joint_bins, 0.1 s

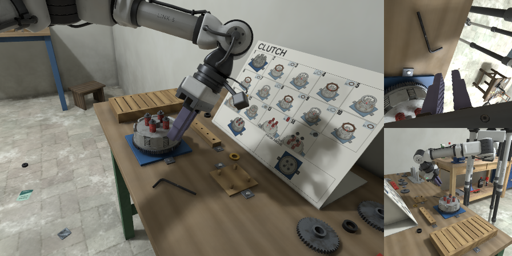R joints 1 103 102 87 -126 -105 16, 567 -305 124, -40 39 -83, -88 10 47, 13. Torso joints 613. Base. Camera 171 -459 392, 83 25 -51, 31 -95 5

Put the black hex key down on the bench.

done
